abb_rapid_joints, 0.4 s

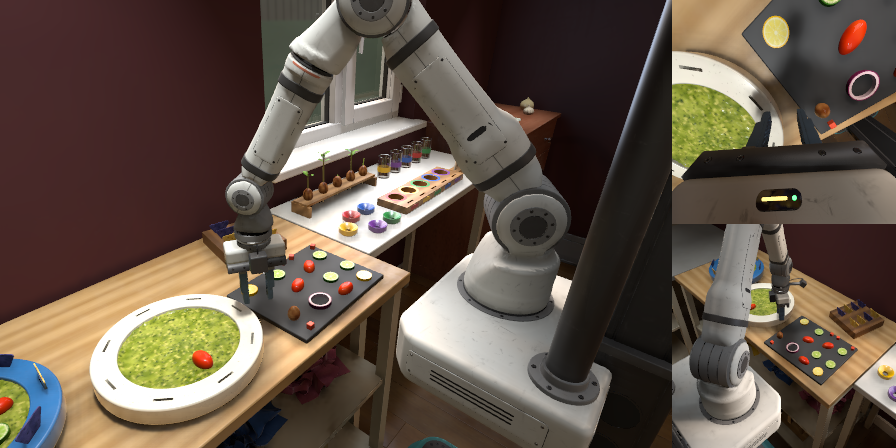R joints -30 36 117 1 28 60, 461 236 881, -1 0 -100, -50 -87 1, 36. Torso joints 545. Base. Camera -101 689 1406, 56 -69 -45, -77 -64 3
MoveAbsJ [-30.3,36.0,116.9,0.7,27.6,59.6], vmax, fine, tool0;
g_MoveTo 36.4;
Set_torso [544.6];
Set_base [0.0,0.0,0.0];

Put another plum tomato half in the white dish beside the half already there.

MoveAbsJ [-19.1,35.2,120.7,0.1,24.8,65.9], vmax, fine, tool0;
Set_base [0.1,0.1,0.0];
